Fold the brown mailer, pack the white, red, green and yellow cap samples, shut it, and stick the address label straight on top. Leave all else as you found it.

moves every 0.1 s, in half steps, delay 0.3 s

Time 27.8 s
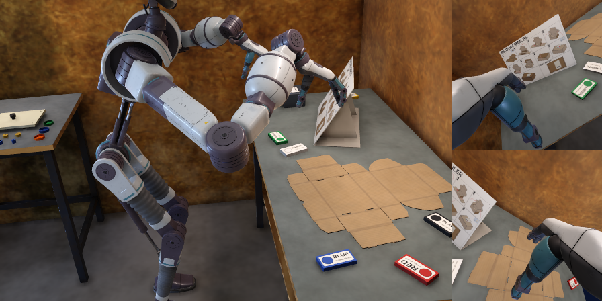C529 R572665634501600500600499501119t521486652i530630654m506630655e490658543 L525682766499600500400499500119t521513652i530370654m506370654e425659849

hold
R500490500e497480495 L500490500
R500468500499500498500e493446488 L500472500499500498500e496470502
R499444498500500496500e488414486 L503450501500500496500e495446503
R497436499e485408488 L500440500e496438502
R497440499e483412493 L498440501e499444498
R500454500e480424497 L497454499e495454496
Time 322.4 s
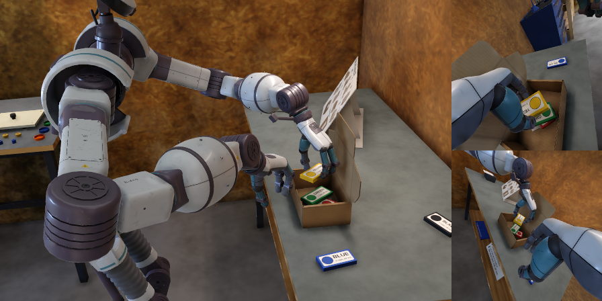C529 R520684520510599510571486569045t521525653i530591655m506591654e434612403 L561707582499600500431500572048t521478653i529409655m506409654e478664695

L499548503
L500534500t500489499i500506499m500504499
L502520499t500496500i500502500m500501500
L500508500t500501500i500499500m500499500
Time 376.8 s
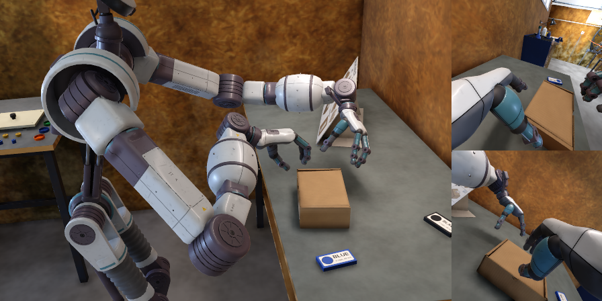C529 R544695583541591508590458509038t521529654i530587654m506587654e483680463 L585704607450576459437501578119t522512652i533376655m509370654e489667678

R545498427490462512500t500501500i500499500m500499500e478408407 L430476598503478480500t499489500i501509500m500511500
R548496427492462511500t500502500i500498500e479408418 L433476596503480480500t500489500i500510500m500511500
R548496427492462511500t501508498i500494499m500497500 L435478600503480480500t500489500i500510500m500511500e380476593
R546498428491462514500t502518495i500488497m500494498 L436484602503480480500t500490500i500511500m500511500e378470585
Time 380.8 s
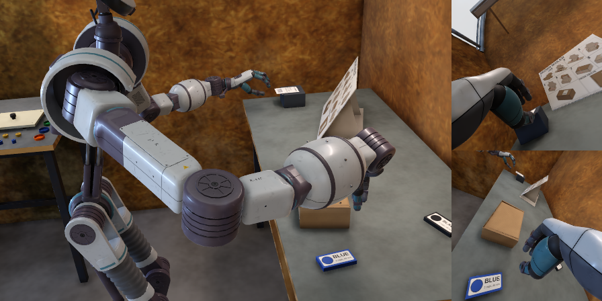C529 R580693521500600500529500596026t521535653i530581654m506581654e485631431 L533710792582557507443582495028t521467653i534418655m509418654e397691710

L501498502
hold
hold
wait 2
B499504500
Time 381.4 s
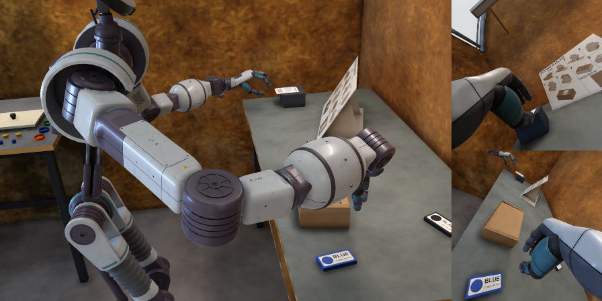C529 R580693521500600500529500596026t521535653i530581654m506581654e485631431 L533710793582557507443582495028t521467653i534418655m509418654e398691710

B498512499
B497521498
B497527497
B496531497
B496531498
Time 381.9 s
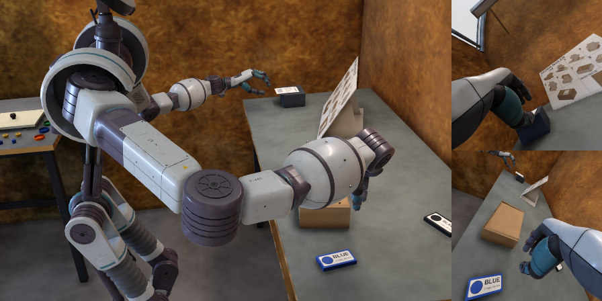C529 R580693523500600501529499596026t521535653i530581654m506581654e484631433 L532709794582557507443582495028t521467653i534418655m509418654e397691712

B496527498
B497520498
B498511498
hold
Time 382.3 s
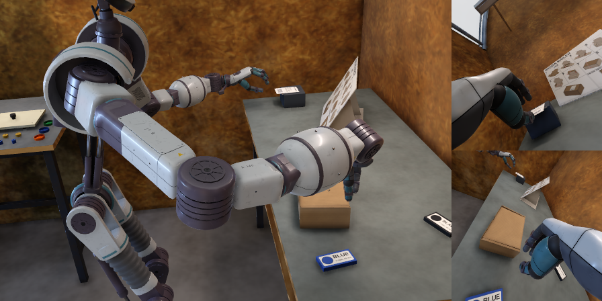C529 R577693535500600500530500596026t521535653i530581654m506581654e481631443 L531710806582557506443582495028t521467653i534418655m509418654e396691723

hold
hold
hold
hold
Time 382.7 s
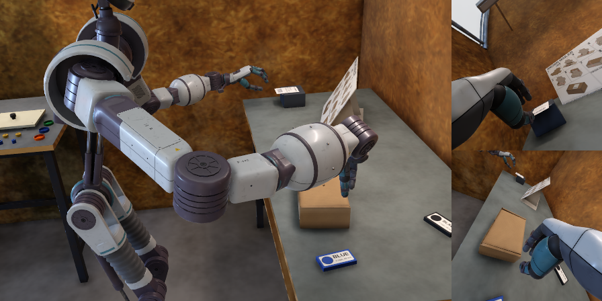C529 R575693538500600500530500595026t521535653i530581654m506581654e479631449 L531710810582557506443582495028t521467653i534418655m509418654e395691729

L502504504
L514512501
L530524500
L539532502
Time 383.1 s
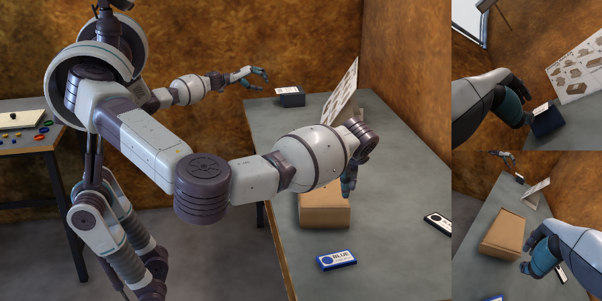C529 R576693538500600500530500595026t521535653i530581654m506581654e479631448 L531710809582557506443582495028t521467653i534418655m509418654e395691728

L543532504
L537526505
L531518504
L529512503501500502500
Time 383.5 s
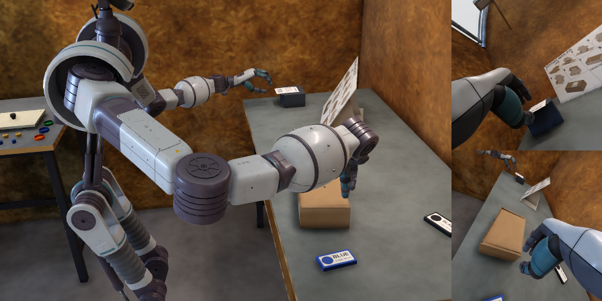C529 R576693537500600500530500595026t521535653i530581654m506581654e479631448 L537714810582557506443582496028t521467653i534418655m509418654e402692728

L530510502
L530508502
L530510500
L529510503
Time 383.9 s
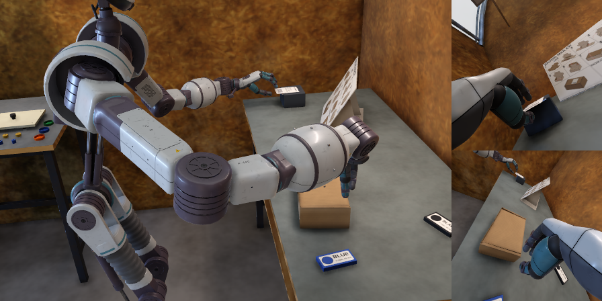C529 R576693538500600500530500595026t521535653i530581654m506581654e479631448 L544718811582557506443582496028t521467653i534418655m509418654e411691727

L526508502
L516504501
hold
hold
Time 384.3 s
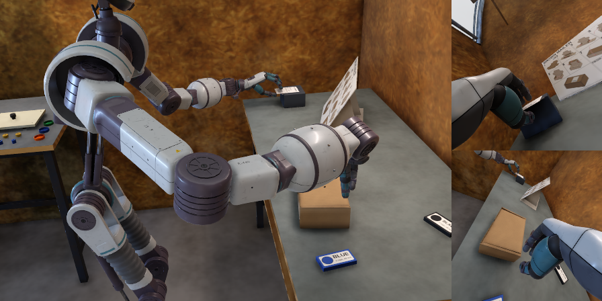C529 R576693538500600500530500595026t521535653i530581654m506581654e479631448 L550720811582557506443582496028t521467653i534418655m509418654e419689727

L500498500t500498500i500501500m500502500
Lt500495500i500505500m500505500
hold
Lt500496500i500505500m500505500
